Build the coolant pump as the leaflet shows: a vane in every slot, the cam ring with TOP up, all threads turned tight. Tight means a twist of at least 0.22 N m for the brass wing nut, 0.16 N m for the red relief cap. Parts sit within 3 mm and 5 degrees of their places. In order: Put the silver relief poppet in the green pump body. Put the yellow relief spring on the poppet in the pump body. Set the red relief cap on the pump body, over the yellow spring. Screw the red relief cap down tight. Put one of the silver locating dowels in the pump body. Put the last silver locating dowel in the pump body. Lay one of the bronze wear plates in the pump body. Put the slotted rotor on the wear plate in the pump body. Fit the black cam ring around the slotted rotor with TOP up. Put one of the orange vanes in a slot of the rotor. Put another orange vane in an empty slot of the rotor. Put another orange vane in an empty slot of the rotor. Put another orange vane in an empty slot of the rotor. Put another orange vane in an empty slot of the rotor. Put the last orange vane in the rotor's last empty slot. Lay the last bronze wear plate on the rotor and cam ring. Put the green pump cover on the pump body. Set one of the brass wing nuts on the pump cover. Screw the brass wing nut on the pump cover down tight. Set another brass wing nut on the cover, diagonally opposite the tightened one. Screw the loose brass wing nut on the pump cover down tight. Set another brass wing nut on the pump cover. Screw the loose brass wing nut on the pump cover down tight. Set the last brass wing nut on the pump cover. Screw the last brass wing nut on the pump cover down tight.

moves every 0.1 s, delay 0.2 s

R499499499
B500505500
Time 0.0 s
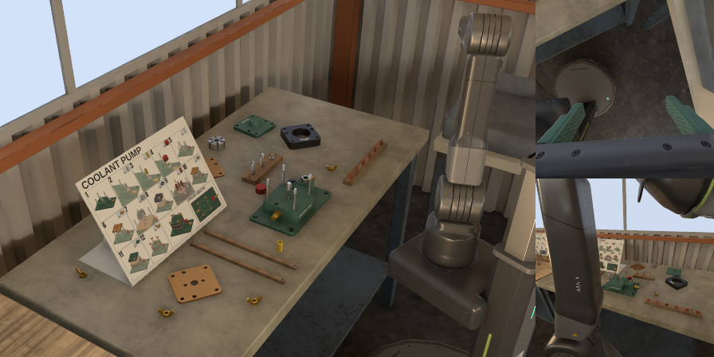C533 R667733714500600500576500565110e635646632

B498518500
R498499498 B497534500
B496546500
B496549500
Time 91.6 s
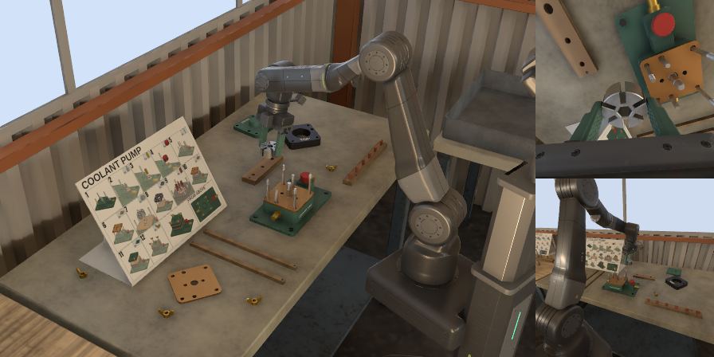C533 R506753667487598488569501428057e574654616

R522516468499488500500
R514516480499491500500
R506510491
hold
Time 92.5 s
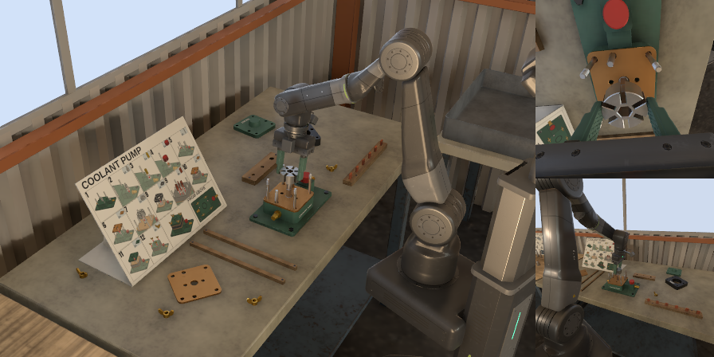C533 R519761648491598485586500448057e582650607

R500512500
R501517500
R502522500
R501520500
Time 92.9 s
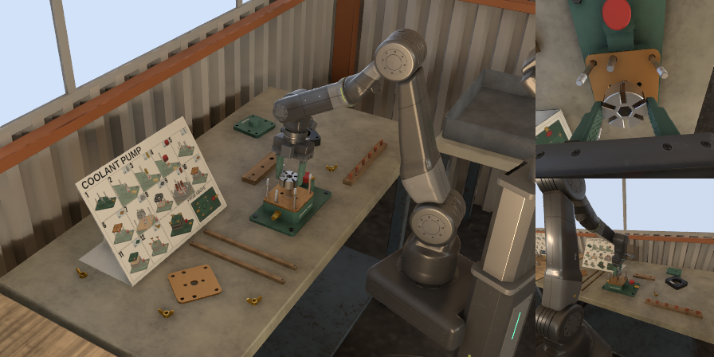C533 R518767648491599485586500448057e579651609

R501514500
R502506500
hold
hold
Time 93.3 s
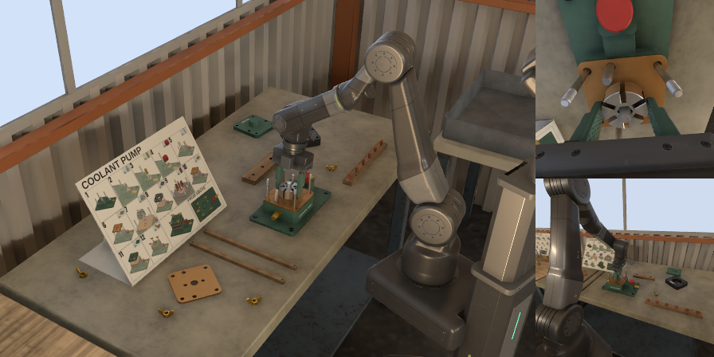C533 R518775648491599485586500448057e574653612

R501499500500499500510
R501499500500499500508
R501499500500500500500
hold
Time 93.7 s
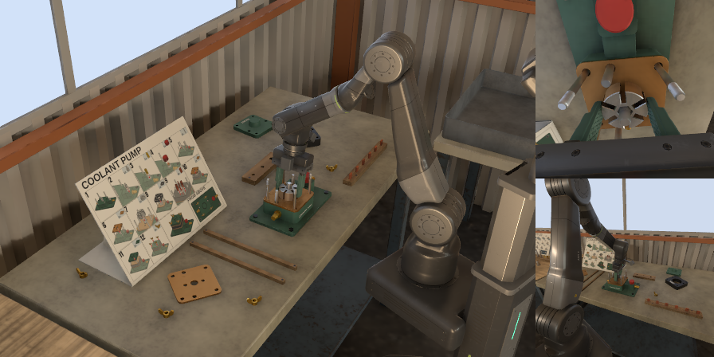C533 R518776648491599486586500449059e573653612

R501498500
R501488501
R502476503500498500500
R504465511501493500500
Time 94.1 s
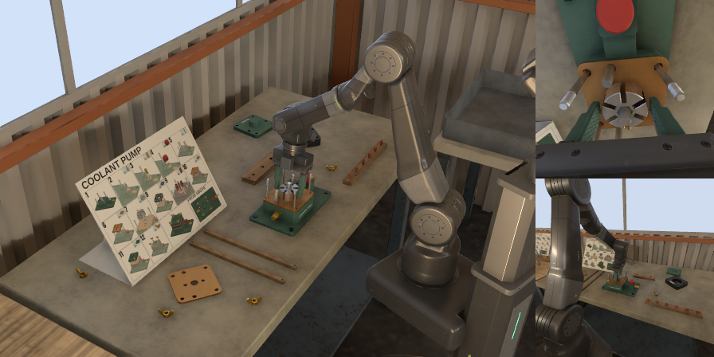C533 R518775648491599485586500449065e573653612

R505460522502489499467
R506463534502487499500
R507470542502486499500
R508478548502486499500
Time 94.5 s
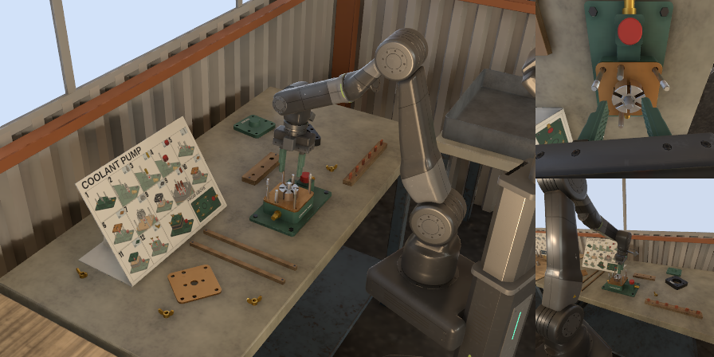C533 R520760655493599487591501459034e579651610

R508485551502486499500
R508492554502486499500
R509497554502486499500
R509501554503485500500
